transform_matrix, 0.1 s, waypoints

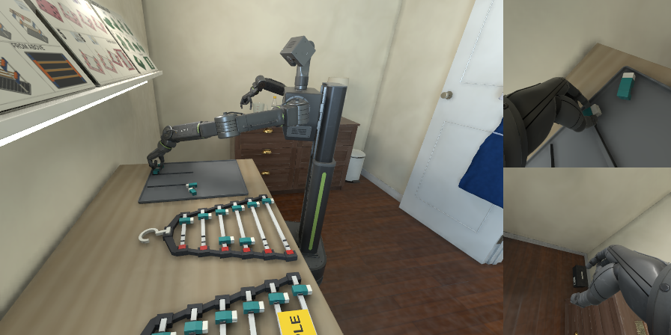R 379 -412 223, 0 0 -100, 96 -26 0, 36, tips 13 6 105, 12 72 106, 5 36 62, -8 34 56, -18 33 50. L 719 264 31, -1 0 -100, -97 -23 1, 6, tips 13 -25 104, 13 -51 105, 5 -37 58, -8 -33 52, -17 -33 47. Base. Camera 161 1213 523, 9 -90 -42, -99 -12 4
right matrix: 0.263 0.965 0.002 0.379 0.965 -0.263 -0.005 -0.412 -0.004 0.003 -1.000 0.223; gripper: 0.036; thumb: 0.013 0.006 0.105; index: 0.012 0.072 0.106; middle: 0.005 0.036 0.062; ring: -0.008 0.034 0.056; little: -0.018 0.033 0.050
left matrix: 0.231 -0.973 -0.008 0.719 -0.973 -0.231 0.002 0.264 -0.004 0.008 -1.000 0.031; gripper: 0.006; thumb: 0.013 -0.025 0.104; index: 0.013 -0.051 0.105; middle: 0.005 -0.037 0.058; ring: -0.008 -0.033 0.052; little: -0.017 -0.033 0.047
base: 0.000 0.000 0.000

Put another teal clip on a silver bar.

right matrix: 0.266 0.964 0.005 0.379 0.964 -0.266 0.000 -0.412 0.001 0.004 -1.000 0.223; ring: -0.008 0.034 0.055; little: -0.018 0.033 0.049
left matrix: 0.239 -0.971 0.005 0.707 -0.971 -0.239 -0.002 0.240 0.003 -0.005 -1.000 0.059; gripper: 0.000; thumb: 0.014 -0.036 0.101; index: 0.015 -0.040 0.102; middle: 0.005 -0.037 0.056; ring: -0.008 -0.034 0.051; little: -0.017 -0.033 0.046
base: 0.000 0.000 -0.001
